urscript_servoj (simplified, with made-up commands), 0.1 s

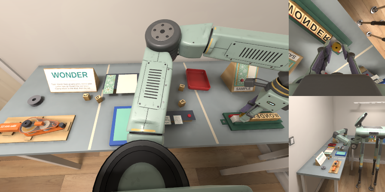R joints 7 111 82 107 67 91 -157, 427 -413 64, 0 0 -100, -67 75 0, 33. Torso joints 537. Base. Head -3 52. Camera 231 -4 460, 62 -3 -79, -5 -100 0
servoj([0.1197, 1.9415, 1.4321, 1.8695, 1.1780, 1.5868, -2.7482])
rq_move(184)
set_torso([0.537])
set_base([0.000, 0.000, 0.0000])
set_head([-0.0530, 0.9073])

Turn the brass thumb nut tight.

servoj([0.1240, 1.9104, 1.4108, 1.8706, 1.2009, 1.6150, -2.5392])
rq_move(205)
set_head([-0.0555, 0.9053])
